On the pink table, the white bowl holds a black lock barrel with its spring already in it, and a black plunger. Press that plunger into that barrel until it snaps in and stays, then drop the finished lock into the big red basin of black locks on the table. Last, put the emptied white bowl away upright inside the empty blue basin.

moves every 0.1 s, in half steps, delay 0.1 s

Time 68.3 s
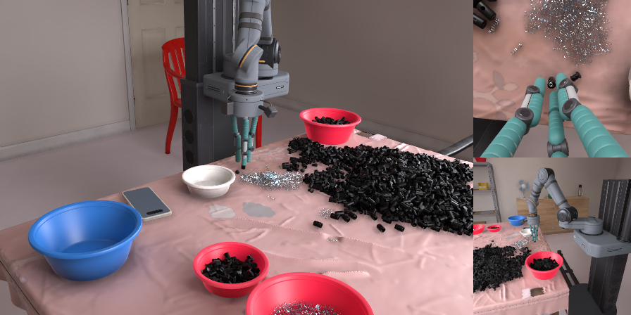C522 R506625561500600498507498400019e513504599

R477500458480500499500
R482502470485500499500
R490500485491500500500
R497500494496500500500
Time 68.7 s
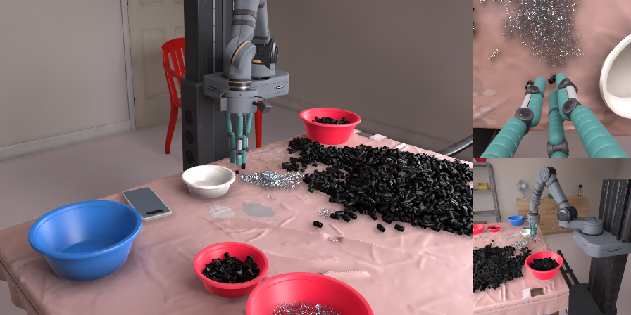C522 R502625553501599486507486401019e510504599

R501500498
hold
R500502500
R502512496503500499500
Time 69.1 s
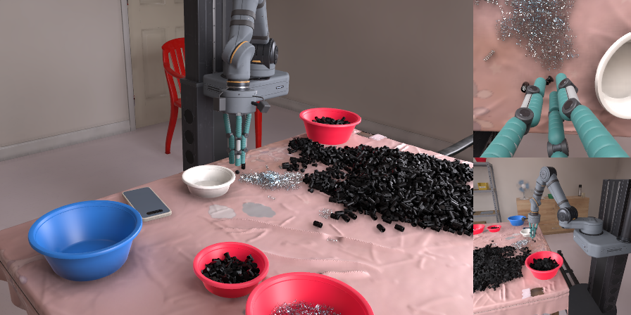C522 R502625553501599484507484401019e510504599

R504524493504500500500
R502524492504500500500
R502520496504500502500
R501516498
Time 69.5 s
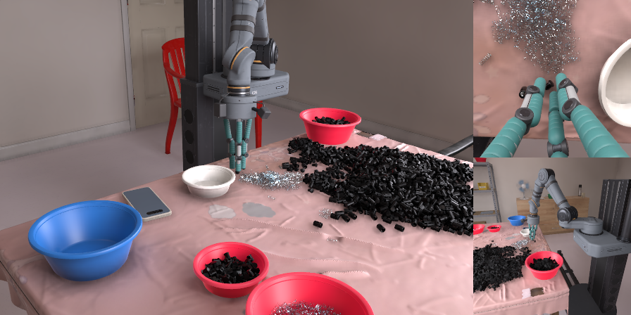C522 R502629552501599488507487401019e510508594

R500514500500500500500
R500510500
hold
R500500500500500500489
